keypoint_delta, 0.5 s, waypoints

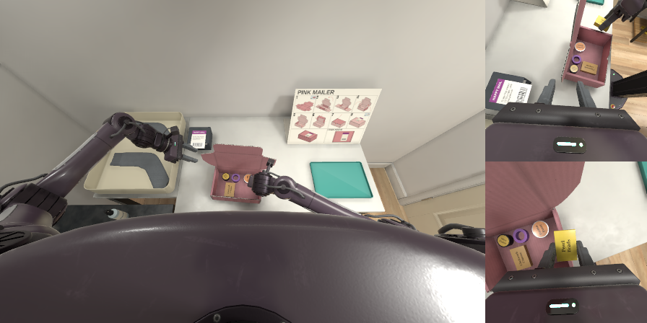R 89 742 257, 11 94 31, 95 -1 -30, 39. L -207 654 361, 64 77 7, 12 -1 -99, 42. Base. Head 0 63. Camera 855, 0 89 45, 100 0 0

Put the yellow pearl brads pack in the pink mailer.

R429549503486503476472505502 L500500500 B500500500 E501500
